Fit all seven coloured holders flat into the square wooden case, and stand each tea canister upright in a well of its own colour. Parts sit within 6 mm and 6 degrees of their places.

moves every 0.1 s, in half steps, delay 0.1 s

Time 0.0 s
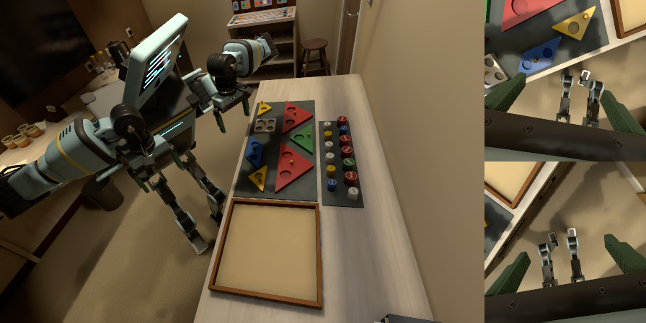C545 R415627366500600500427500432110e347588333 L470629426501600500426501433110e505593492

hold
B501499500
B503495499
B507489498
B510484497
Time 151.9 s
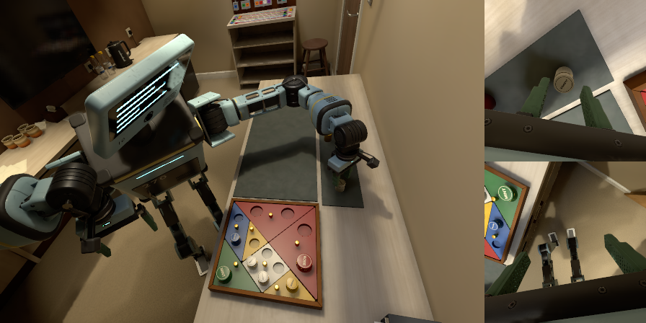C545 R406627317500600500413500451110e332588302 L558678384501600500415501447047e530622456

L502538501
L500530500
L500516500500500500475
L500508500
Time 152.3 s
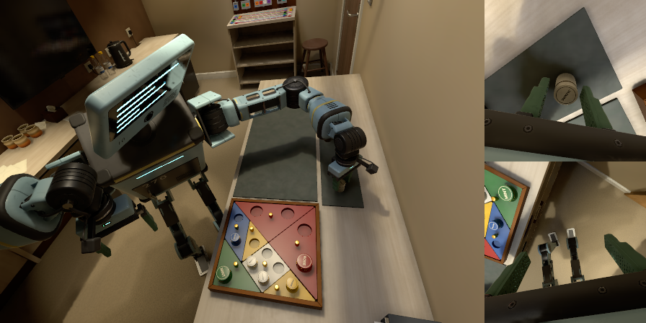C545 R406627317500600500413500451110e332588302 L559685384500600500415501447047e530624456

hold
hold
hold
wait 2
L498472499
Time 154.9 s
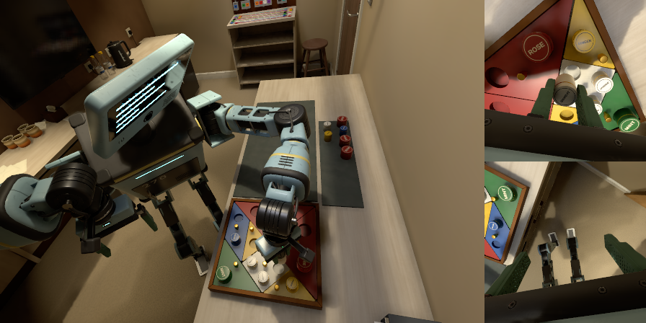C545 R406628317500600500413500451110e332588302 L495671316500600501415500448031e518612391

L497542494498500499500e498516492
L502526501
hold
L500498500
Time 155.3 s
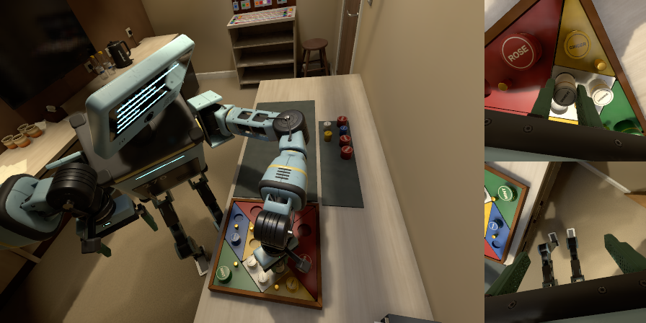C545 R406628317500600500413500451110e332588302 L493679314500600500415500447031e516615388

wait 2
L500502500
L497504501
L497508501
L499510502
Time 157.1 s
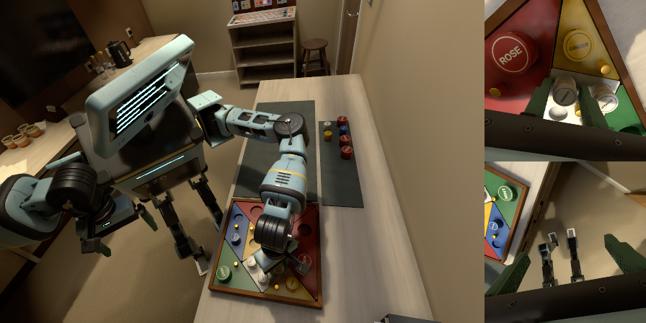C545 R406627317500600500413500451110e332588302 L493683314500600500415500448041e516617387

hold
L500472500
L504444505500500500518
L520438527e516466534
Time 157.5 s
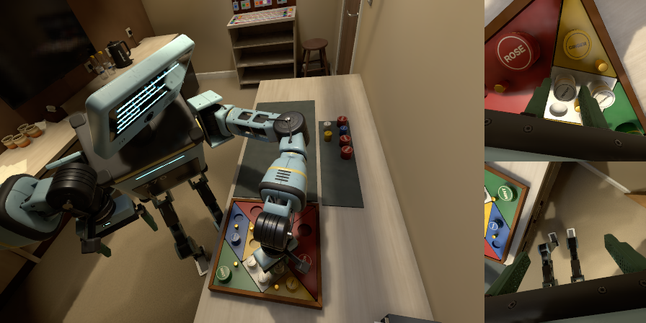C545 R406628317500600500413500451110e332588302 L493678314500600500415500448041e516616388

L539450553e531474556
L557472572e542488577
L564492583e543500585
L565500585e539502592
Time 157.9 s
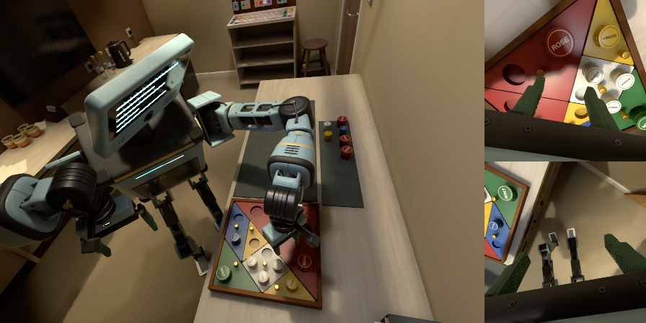C545 R406628317500600500413500451110e332588302 L503670327500600500415500448059e522611399

L565500585
L567500586
L567500586
L567500586
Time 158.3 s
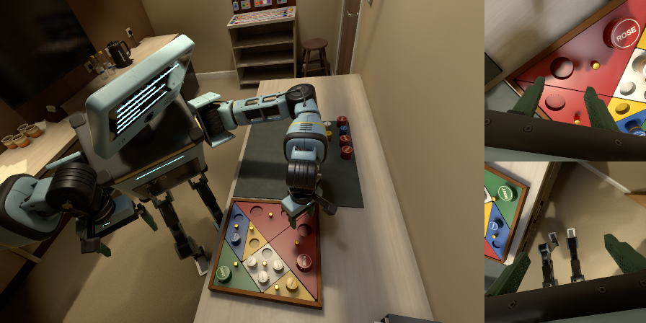C545 R406627317500600500413500451110e332588302 L517670346500600499415500448059e530613420

L565500585e509512589
L565500585e503514586
L565502585e498516583
L567502586
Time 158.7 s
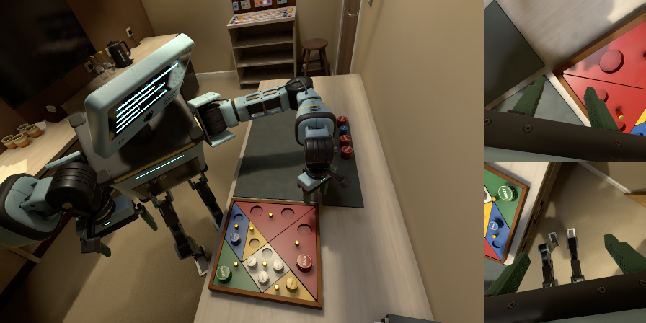C545 R406627317500600500413500451110e332588302 L532670365501600500415500448059e532616440

L567500586
L567502586
L567502586
L565500585
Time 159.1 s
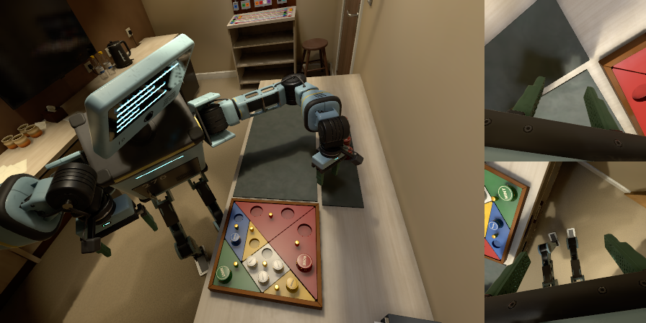C545 R406627317500600500413500451110e332588302 L546670384501600500415500448059e530621458

L563500584
L567502586
L567502586
L566500584
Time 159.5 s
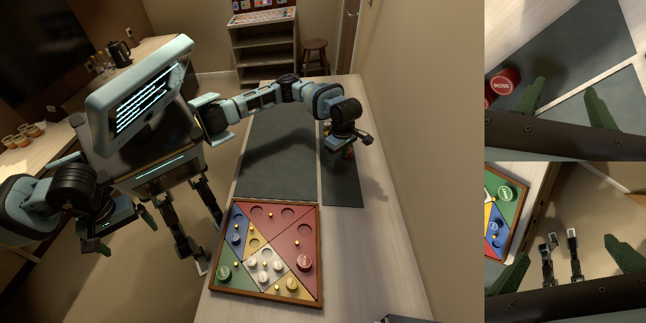C545 R406627317500600500413500451110e332588302 L561670403500600500415500447059e526626470

L563504582
L555512571
L544520558e492510511
L531528540e493510508
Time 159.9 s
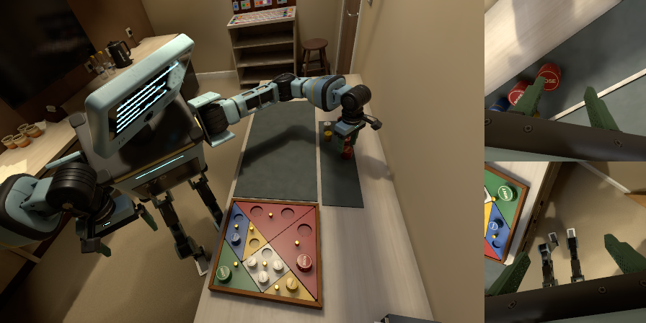C545 R406627317500600500413500451110e332588302 L574672420500600500415500447059e522628476

L518532521e495506504
L507522508e499504502
hold
L500500500500498500500
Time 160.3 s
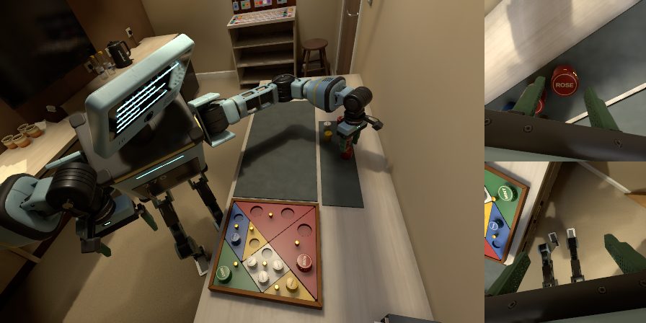C545 R406628317500600500413500451110e332588302 L577677424500600500415501448059e522629478

hold
L500502500
L500514500
L499524502
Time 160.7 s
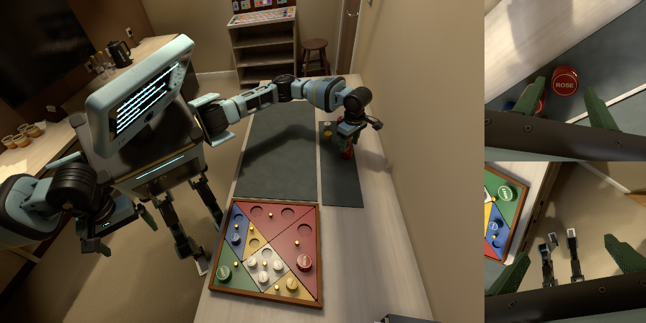C545 R406627317500600500413500451110e332588302 L577677424500600500415500447059e522630478

L499532502
L500532500
L500524500
L500514500500500500475
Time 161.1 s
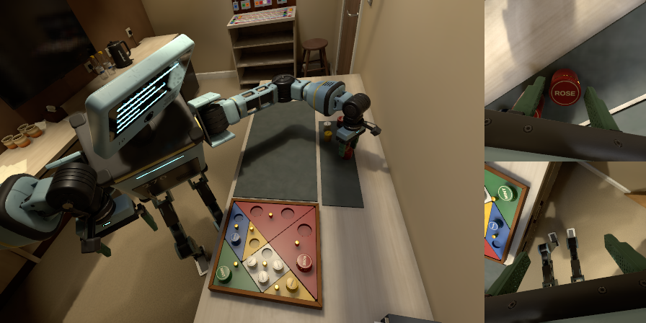C545 R406627317500600500413500451110e332588302 L577684424500600500415500447059e521630478

L500508500
hold
L500502500
hold
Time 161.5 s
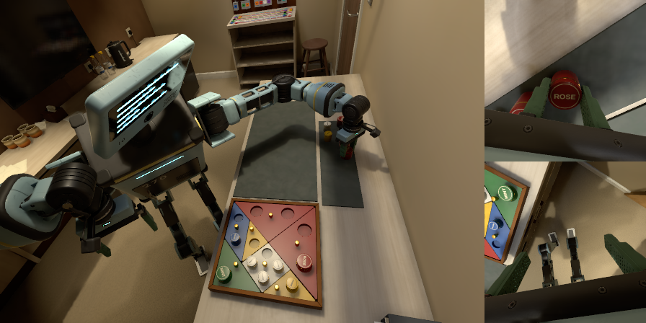C545 R406627317500600500413500451110e332588302 L577685425500600500415500447042e521630478

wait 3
L500474500
L496444498
L482426488
L462426477
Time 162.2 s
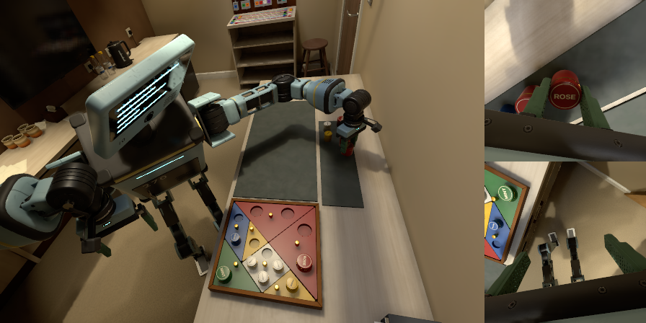C545 R406627317500600500413500451110e332588302 L576677424500600500415500447042e521630478

L439446462
L421468453
Re498500499 L412486448e500506500
L409496446501502503500
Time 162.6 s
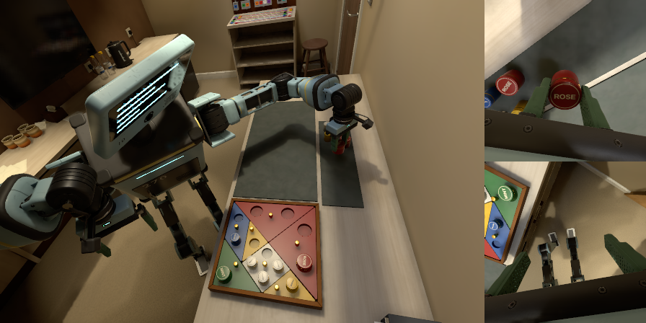C545 R406627317500600500413500451110e332588302 L562667416501600501415501447042e521629479

L410500444
L407502445
L408500443
L410500444
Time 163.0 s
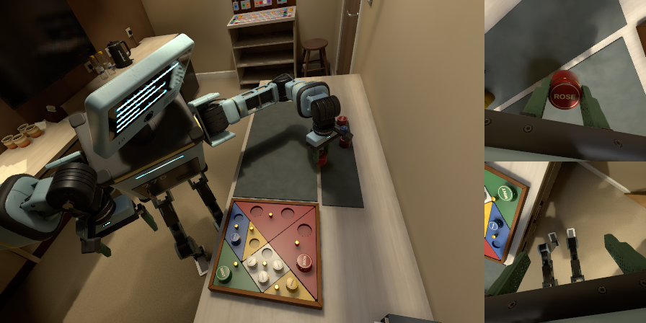C545 R406627317500600500413500451110e332588302 L540667402501600501415501447042e523628475

L409500446
L407500445
L410500444
L410500444
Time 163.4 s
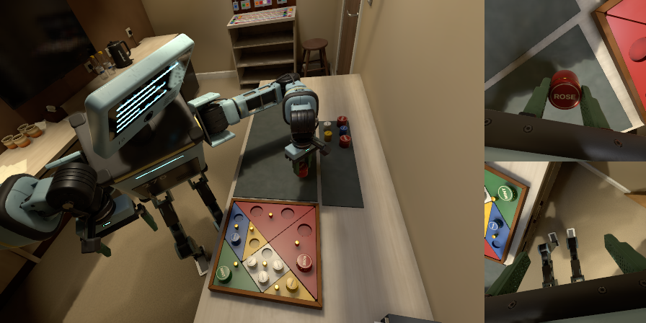C545 R406627317500600500413500451110e332588302 L522667392501600501415501447042e526625469

L411500445e518470433
L410500447e516464424
L409498446e513462414
L409500446e508462406
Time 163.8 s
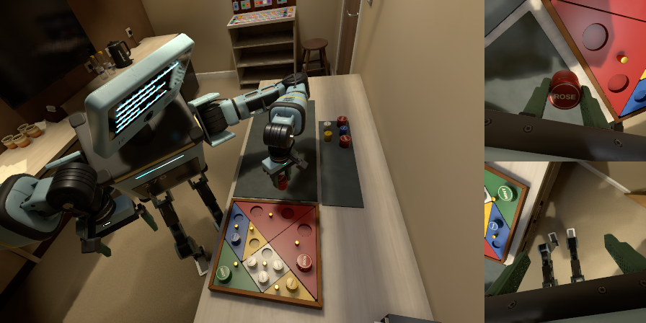C545 R406628317500600500413500451110e332588302 L502667380501600501415501447042e530618453

L411502445
L416508450
L433524459
L454540471
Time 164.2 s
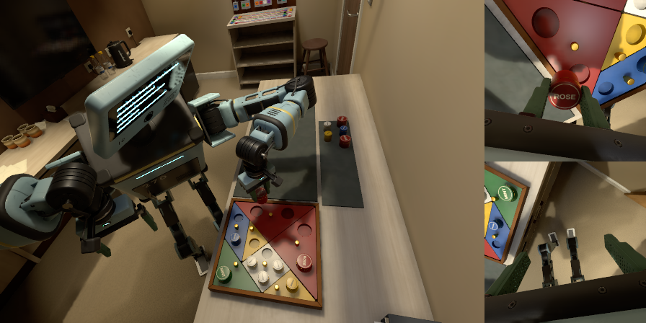C545 R406627317500600500413500451110e332588302 L484668369500600501415501448042e531611432

L478546486
L495542497
L500524500498502499500
L502508501
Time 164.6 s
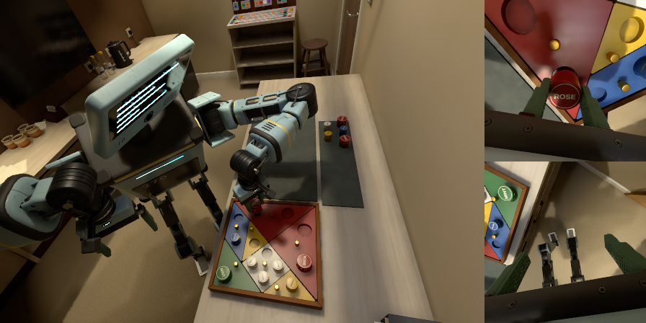C545 R406627317500600500413500451110e332588302 L479677366500600500415500448042e531614423

L500500500500500500500
L500500500
hold
L500502500
L500506500
L500508500
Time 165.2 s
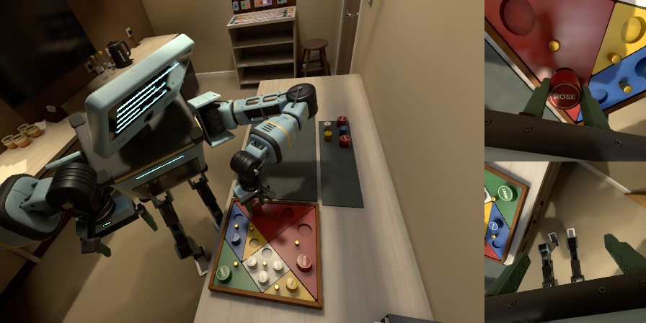C545 R406627317500600500413500451110e332588302 L479678366500600500415500448042e531614423

L500510500e500496500
L500512500
L500510500
L500510500
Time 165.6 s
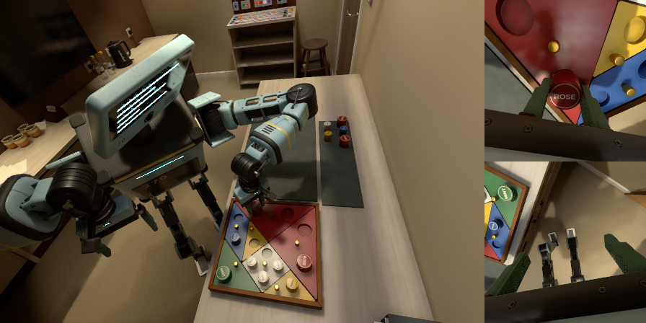C545 R406628317500600500413500451110e332588302 L479680366500600500415500448042e531614423

L500510500
L500510500
hold
hold
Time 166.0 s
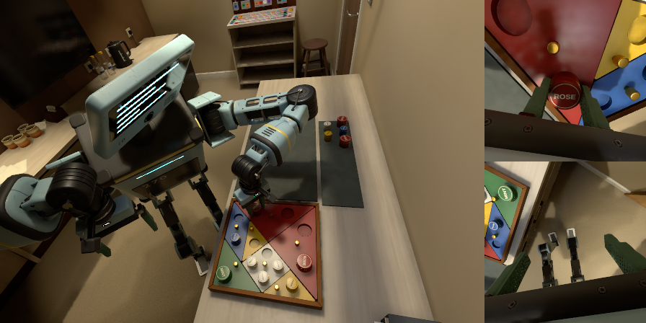C545 R406627317500600500413500451110e332588302 L479682366500600500415500448042e531615422

L500500500500500500511
hold
hold
hold
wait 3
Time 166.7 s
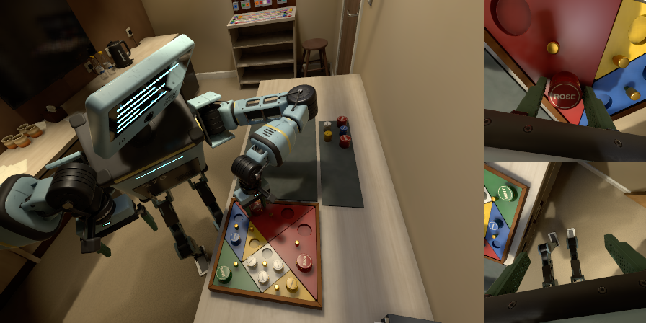C545 R406627317500600500413500451110e332588302 L479682366500600500415500448053e531615422

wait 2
L500470500
L505442503500500500506
L529438518
L557452533
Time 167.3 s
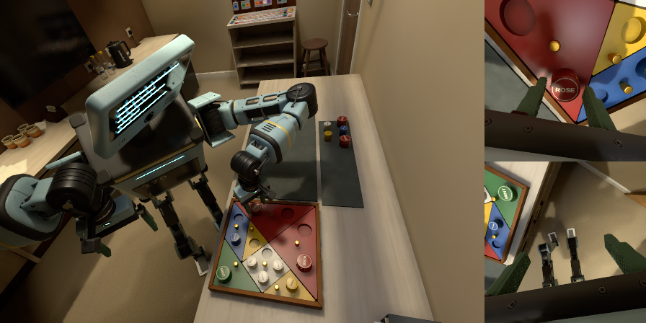C545 R406627317500600500413500451110e332588302 L480676366500600500415500448055e531613424

L579474547
L590492556e501524607
L594500558e494526608
L591500559
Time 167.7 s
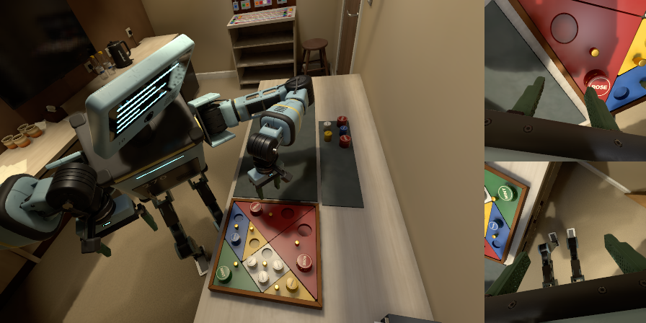C545 R406627317500600500413500451110e332588302 L495670376500600500415500448059e532616444

L592500561
L592500561
L590502560
L587502561
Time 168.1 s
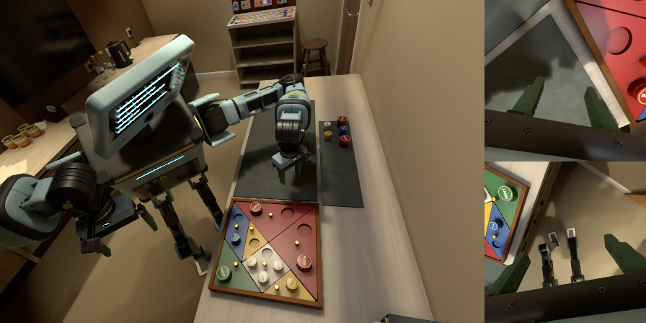C545 R406627317500600500413500451110e332588302 L516669389500600500415500448059e528624465

L586500563
L587500566
L589500567
L586502565
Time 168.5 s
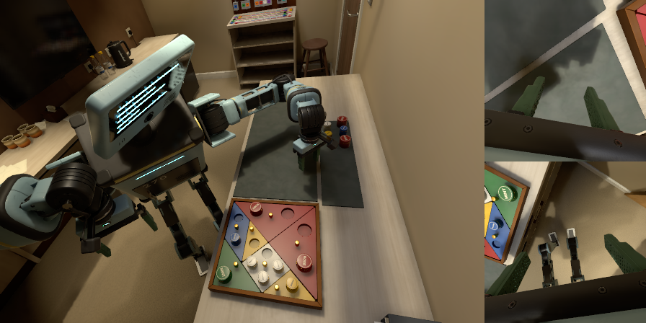C545 R406627317500600500413500451110e332588302 L535670403500600500415500448059e522629478

L585502566500498500500
L584500568
L584500568
L584500568
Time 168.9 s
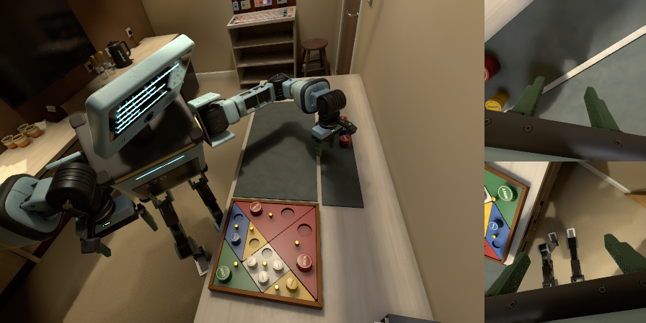C545 R406627317500600500413500451110e332588302 L554670418499600500415499447059e518631484

L581502569e496506503
L579504568e502504496
L570510560e502500496
L554518547e502498496
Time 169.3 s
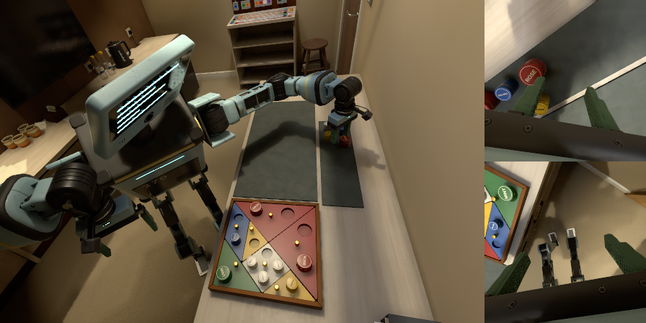C545 R406627317500600500413500451110e332588302 L572670434499600500415499447059e517632485

L536530531502500496500
L523534517
L510522507
hold
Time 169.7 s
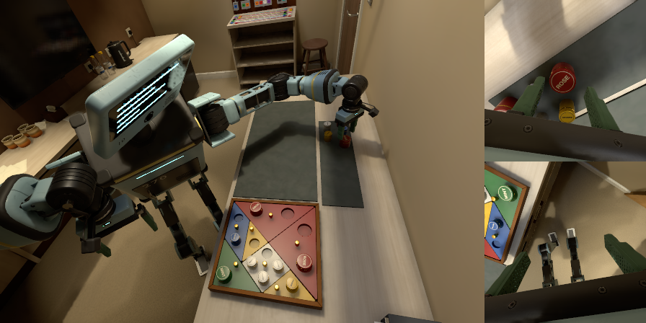C545 R406628317500600500413500451110e332588302 L580676441500600501415500447059e517631484

hold
hold
L501512498
L502524501
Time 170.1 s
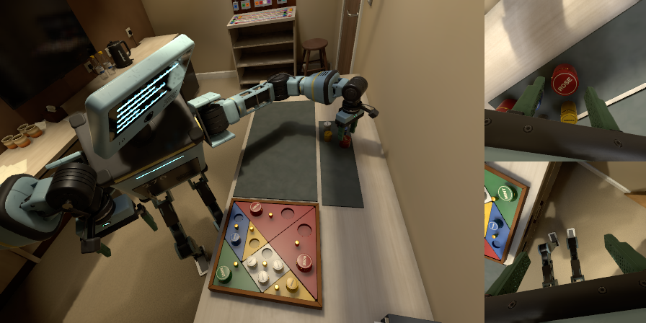C545 R406627317500600500413500451110e332588302 L580677442500600501415501447059e517631484

L502532501
L500532500
L500526500
L500514500500500500475
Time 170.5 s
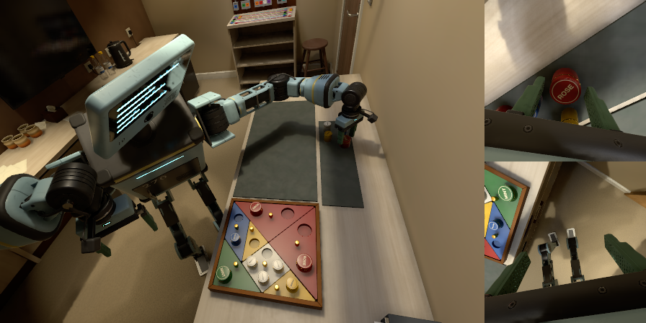C545 R406627317500600500413500451110e332588302 L581683442500600501415501447059e517632485

L500506500
L500504500
hold
hold
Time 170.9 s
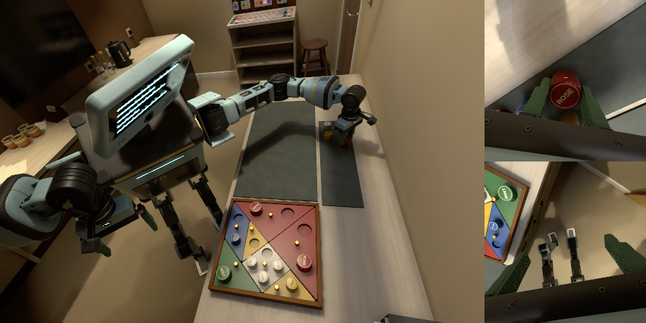C545 R406627317500600500413500451110e332588302 L581685442500600501415501447042e517632485

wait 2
L500474500500500500490
L497444496
L486426479
L475426459
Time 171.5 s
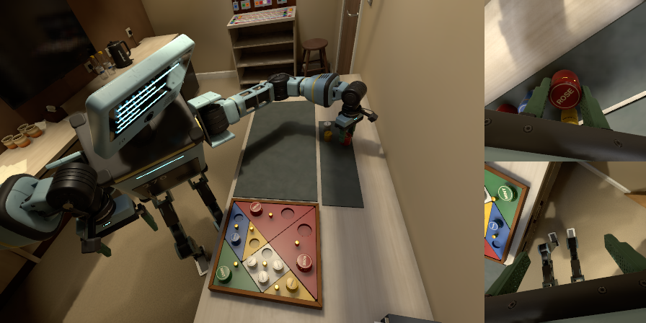C545 R406627317500600500413500451110e332588302 L580677441500600501415501447042e517631484

L461446438e510498482
L450470420e510502481
L444488410
L442496409499500502500
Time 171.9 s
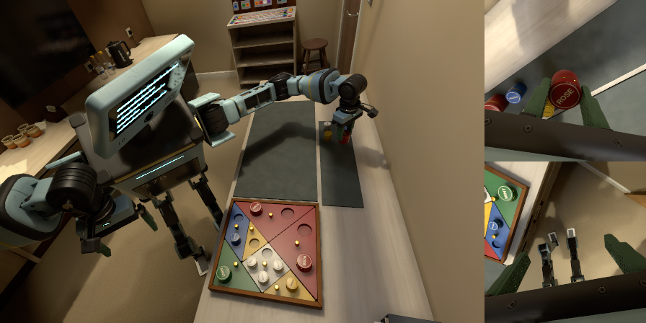C545 R406627317500600500413500451110e332588302 L572667429501600501415501447042e519630481

L442500409
L442500409
L444500410
L442498409
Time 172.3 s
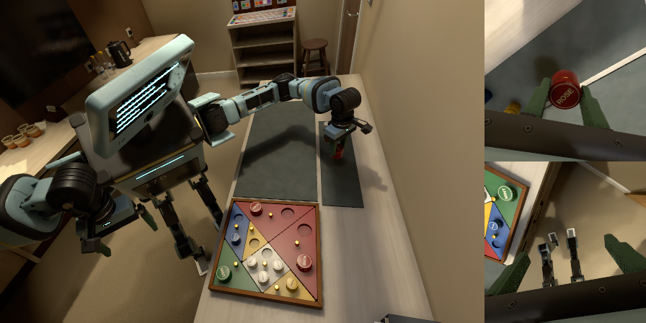C545 R406627317500600500413500451110e332588302 L560667409501600501415501447042e523627475

L442500409
L442500409
L442498409
L444498410e516476429
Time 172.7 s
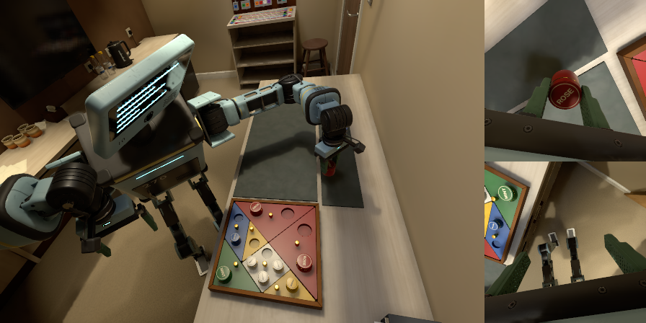C545 R406627317500600500413500451110e332588302 L547667389500600501415501447042e528624462

L444500410500502500500e513472425
L442498409
L442500409
L444500410
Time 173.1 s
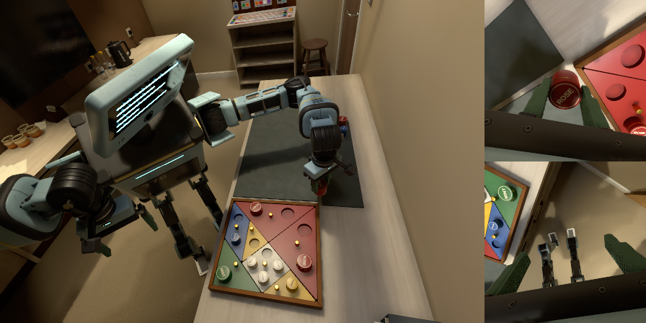C545 R406628317500600500413500451110e332588302 L534667369500600501415501448042e532619445

L443502412e496484411
L446508416e491486416
L457524433e491494433
L471538452
